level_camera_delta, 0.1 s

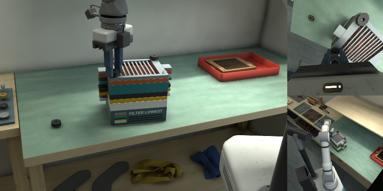R -73 328 811, 0 100 -1, 59 0 81, 27. Camera 1302, 1 45 90, 100 -3 0

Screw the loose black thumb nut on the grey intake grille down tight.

R500500500500535499492
